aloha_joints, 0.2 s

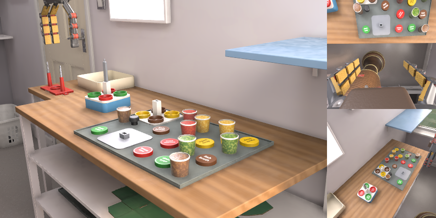R joints 26 -1 22 106 0 53 -26, 450 -208 1137, 0 0 -100, 0 -100 0, 132. Torso joints 283. Base. Camera -8 -1199 1259, 61 74 -29, 77 -64 -4
[0.461, -0.016, 0.383, 1.854, 0.001, 0.920, -0.462, 1.00, 0.283, 0.000, 0.000, 0.000]

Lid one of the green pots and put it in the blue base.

[0.460, -0.011, 0.383, 1.850, 0.000, 0.921, -0.460, 1.00, 0.283, 0.023, -0.007, 0.000]
